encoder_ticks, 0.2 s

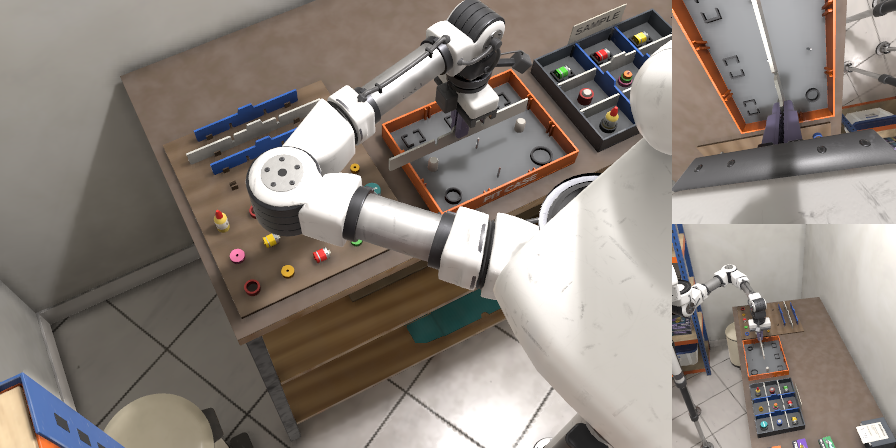R joints -36 90 88 127 -92 -92 13, 578 -177 116, -1 1 -100, -97 25 1, 3. Torso joints 648. Base. Camera 122 418 1085, 41 -29 -87, -65 -76 -5
1640,3074,3052,3494,1004,1006,2196,3,648,0,0,2048

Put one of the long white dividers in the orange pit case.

1705,3068,3069,3508,1015,1017,2117,0,647,0,0,2048
